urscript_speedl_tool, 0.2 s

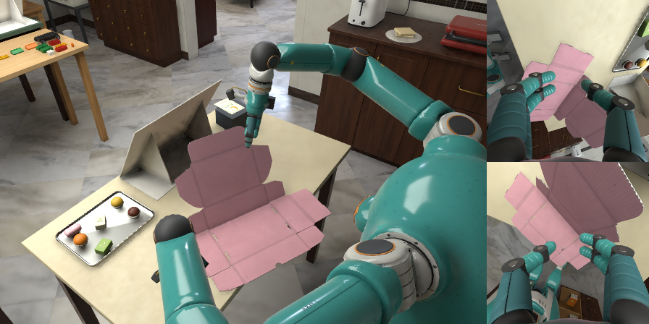R 23 602 823, -14 99 -5, 15 7 99, 36, tips 0 -27 145, 12 26 147, -12 26 147. L -135 740 521, -6 91 42, -79 -30 53, 38, tips 0 29 146, 12 -27 146, -12 -27 146. Base. Camera 897, 0 64 77, 100 -1 0

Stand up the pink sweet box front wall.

speedl(in_tool([-0.063, -0.015, 0.016, 0.03, 0.15, 0.68]), a=5) # right
rq_move(179) # right
set_thumb([0.000, 0.000, 0.000]) # right
set_index([0.000, 0.005, -0.001]) # right
set_middle([0.000, 0.006, 0.001]) # right
speedl(in_tool([0.000, 0.000, 0.000, 0.00, 0.00, 0.00]), a=5) # left
rq_move(177) # left
set_thumb([0.000, 0.000, 0.000]) # left
set_index([0.000, 0.000, 0.000]) # left
set_middle([0.000, 0.000, 0.000]) # left
set_base([0.000, 0.000, 0.00])
